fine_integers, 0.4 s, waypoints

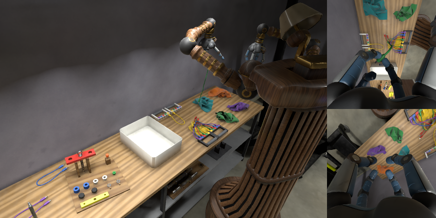R 570 -155 525, 0 0 -100, 81 58 0, 44, tips 0 -32 178, 31 0 179, 0 31 178, -32 0 179. L 662 252 548, 1 0 -100, -29 -96 0, 163, tips 0 148 155, 14 0 178, 0 -34 132, -14 0 178. Base. Camera -901 1088 1170, 80 -26 -54, -28 -96 5
56991,-15453,52525,14368,27936,47,4351,0,-3173,17847,3146,-8,17861,24,3138,17850,-3169,-5,17874,66176,25183,54790,31060,-4624,106,16272,0,14809,15484,1370,16,17793,7,-3423,13225,-1448,3,17809,0,0,0

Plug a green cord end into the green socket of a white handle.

56917,-15480,52558,14369,27931,68,4362,0,-3181,17847,3129,-8,17885,24,3148,17846,-3178,-5,17869,66091,25159,54839,31063,-4623,118,16287,0,14824,15469,168,14,17094,6,-3370,13272,-149,10,17095,17,-14,0
